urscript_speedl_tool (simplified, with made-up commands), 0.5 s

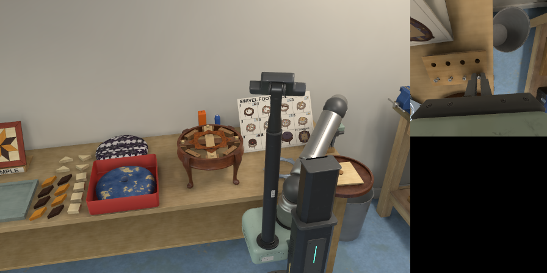R 632 1180 1738, 0 100 0, 99 0 13, 8. Base. Camera 1224, -2 53 85, 100 5 0

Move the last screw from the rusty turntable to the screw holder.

speedl(in_tool([0.000, 0.000, 0.000, 0.00, 0.00, 0.00]), a=5)
rq_move(207)
set_base([0.000, 0.000, 0.000])
